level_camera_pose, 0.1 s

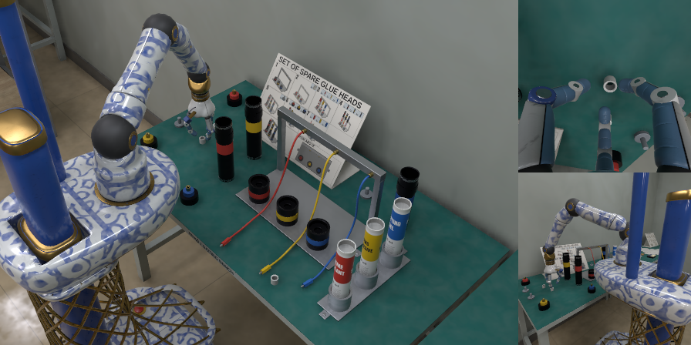R -201 1361 1683, 0 100 -1, -54 1 84, 44, tips 0 -30 147, 26 15 147, -26 15 146. Base. Camera 2132, 0 68 73, 100 0 0
R450840671500600499446501584044t500500500i500500500m500500500 B500500500

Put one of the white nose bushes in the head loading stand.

R448843672500600499446501584035t500504500i496497500m504498500
